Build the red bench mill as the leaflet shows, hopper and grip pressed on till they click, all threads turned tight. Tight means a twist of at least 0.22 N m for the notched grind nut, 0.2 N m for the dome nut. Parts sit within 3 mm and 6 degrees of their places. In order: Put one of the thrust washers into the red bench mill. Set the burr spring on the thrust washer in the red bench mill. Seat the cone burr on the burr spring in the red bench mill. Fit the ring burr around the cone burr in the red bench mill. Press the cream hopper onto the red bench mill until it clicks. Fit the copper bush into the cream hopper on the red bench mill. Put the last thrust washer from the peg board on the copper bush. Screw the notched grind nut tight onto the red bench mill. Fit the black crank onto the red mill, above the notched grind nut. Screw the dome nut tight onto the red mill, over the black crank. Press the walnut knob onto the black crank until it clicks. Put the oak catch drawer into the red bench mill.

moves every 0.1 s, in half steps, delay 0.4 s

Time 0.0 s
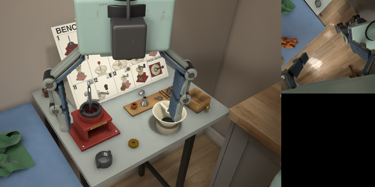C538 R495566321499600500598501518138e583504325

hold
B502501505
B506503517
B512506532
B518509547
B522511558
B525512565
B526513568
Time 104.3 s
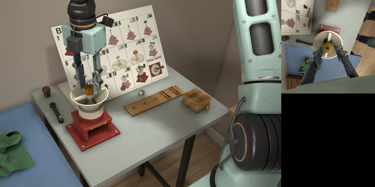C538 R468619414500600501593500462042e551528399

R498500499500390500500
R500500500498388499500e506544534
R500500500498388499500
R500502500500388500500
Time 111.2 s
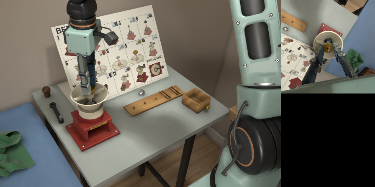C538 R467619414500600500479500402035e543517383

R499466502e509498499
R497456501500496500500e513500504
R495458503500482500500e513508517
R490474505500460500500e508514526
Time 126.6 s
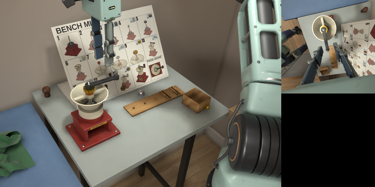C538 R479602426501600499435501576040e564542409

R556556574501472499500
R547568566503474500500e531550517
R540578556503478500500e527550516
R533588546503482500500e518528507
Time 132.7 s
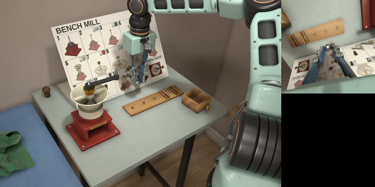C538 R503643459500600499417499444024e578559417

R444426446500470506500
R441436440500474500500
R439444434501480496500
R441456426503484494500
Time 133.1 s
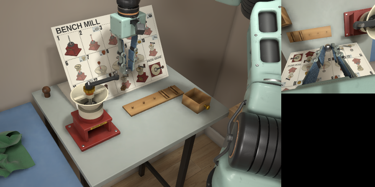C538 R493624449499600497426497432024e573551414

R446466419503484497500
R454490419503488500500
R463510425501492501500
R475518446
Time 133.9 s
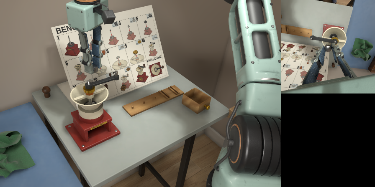C538 R469606418500600501449501414024e556541409

hold
hold
R501504499
R500508497
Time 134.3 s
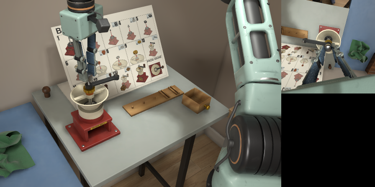C538 R467609414500600500449500414024e555541409

R501512499
R500512500
R500510500
R500508500
R500508500
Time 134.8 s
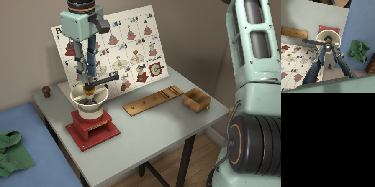C538 R467609414500600500449500414024e555541409

R500506500
R500504500
hold
hold
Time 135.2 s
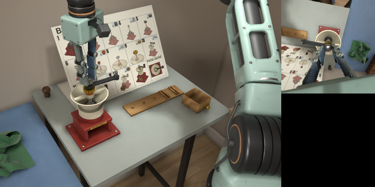C538 R467612414500600500449500414024e555542409

R500502500500524500500
R500502500500552500500
R500502500500584500500
R501502499500606500500e493456465
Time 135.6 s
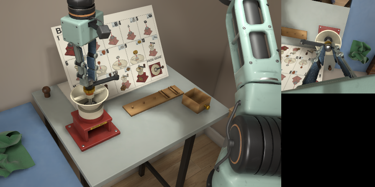C538 R467612414500600500449500414024e555542410

R501502499500616500500
R501504499501616499500
R501504499501616499500
R501504499501618499500
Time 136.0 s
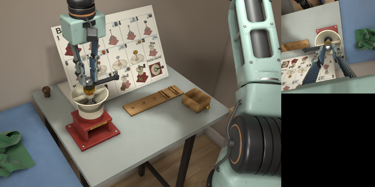C538 R467612414500600500415500447024e555538407

R501504499501618499500e484464457
R501504499501618499500
R501504499501618499500
R501504499501618499500e481474460
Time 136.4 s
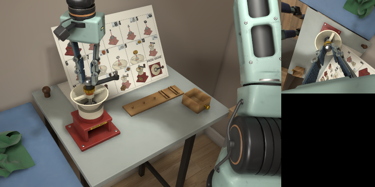C538 R467612414500600500406500533024e553529398

R501504499501616499500
R501504499501618499500e481478463
R503504500501618499500
R503504500501618499500e490492484
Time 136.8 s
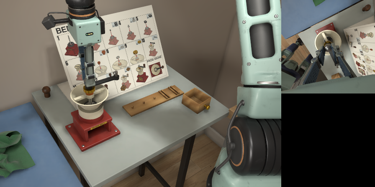C538 R467612414500600500467500594024e549522390

R503504500500618497500e497500497
R501504499500618497500e500502503
R501502499501616499500e500502503
R501502499501618499500e500502503
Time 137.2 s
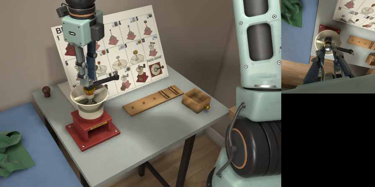C538 R467612414499600500553500585024e545517382

R503502500500618497500e499500501
R503502500500618497500e499500501
R503502500500618497500e497500500
R503502500500614497500e497502500
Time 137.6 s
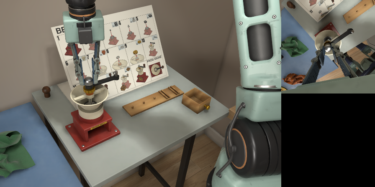C538 R467612414499600500599501512024e545517382

R501502499500592497500e501504507
R503502500500566497500
R503502500499536499500
hold
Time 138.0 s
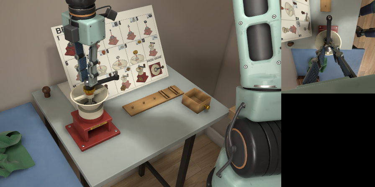C538 R467612414499600500571501430024e545517382

hold
R503502500501498499510
hold
hold
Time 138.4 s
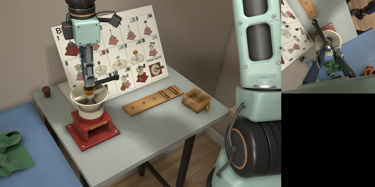C538 R467612414499600500536500407024e545517382

R499500499
R499500499497496500500
R499500499497476500500
R500500500500450500500
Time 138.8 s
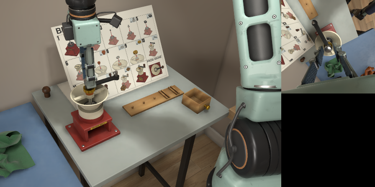C538 R468613414500600501537501407034e545517381

R500500500500418500500
R500500500500394500500
R500500503499384501500
R500500500499384501500
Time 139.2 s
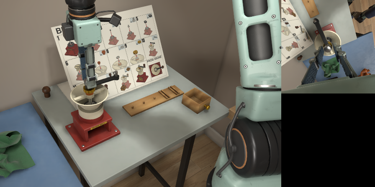C538 R467613414500600499549500413034e545518382

R500500500499384501500
R500500500499382499500
R499500501499382499500
R497500500500384500500
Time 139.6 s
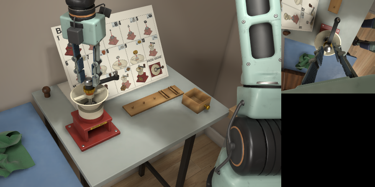C538 R467613414500600500597500474034e549521389

R500500500500384500500
R500500500500382500500
R500502500499382499500
R500502500499384499500
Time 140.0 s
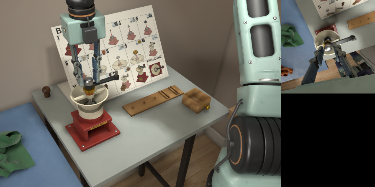C538 R467613414500600500581500559034e552529398

R499500499499384501500
R500500500500384500500
R500500500500384500500e498546530
R499500499499382499500
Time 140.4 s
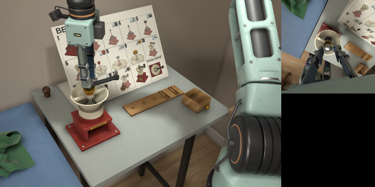C538 R467613414500600500504500600034e555537406

R500500500499382499500
R499500499500382500500e494542523
R499500499500382500500e497524511
R499502501500388500500
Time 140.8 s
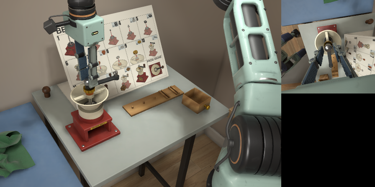C538 R467613414500600500425500566034e555546412

R500500500500408500500e499508504
R501500501500434500500e503486494
R500500500500466500500
R501500499500488500500
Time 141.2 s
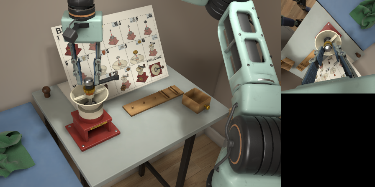C538 R467613414500600500401500483034e555554417

R500500500500498500500
hold
R500500500500502500481
hold
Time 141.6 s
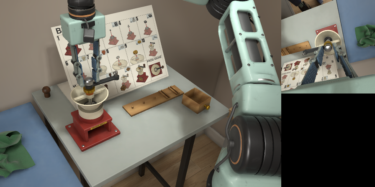C538 R467613414500600500417500445034e555553416

hold
hold
hold
hold
